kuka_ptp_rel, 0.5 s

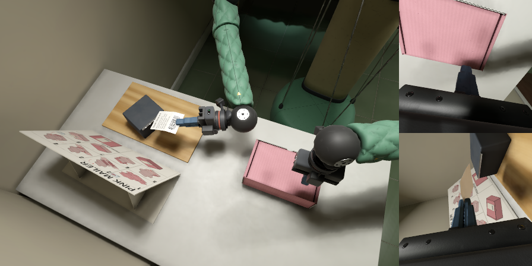R joints 30 30 -53 83 -42 -98 9, 838 -377 949, 50 -86 -10, -5 9 -99, 0. L joints 46 22 -60 87 45 -93 61, 813 45 950, 8 1 -100, -17 99 0, 0. Torso joints 933. Base. Camera 1110 -48 1671, -34 -31 -89, -54 84 -9

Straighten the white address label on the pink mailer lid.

R: PTP_REL {A1 -1.50, A2 4.29, A3 -6.09, A4 9.52, A5 -1.04, A6 11.62, A7 -0.71}
R: GRIP(0.0)
L: GRIP(0.2)
